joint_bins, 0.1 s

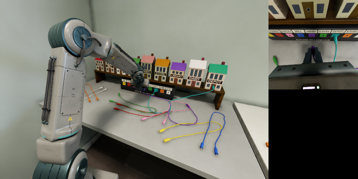R joints -7 19 -28 108 46 20 -48, 639 -149 72, 64 -9 -76, -13 -99 0, 10. Torso joints 309. Base. Camera -112 -253 430, 88 19 -43, 21 -98 1

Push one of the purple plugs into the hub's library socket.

119 133 119 124 122 128 144 0 128 128 128 128
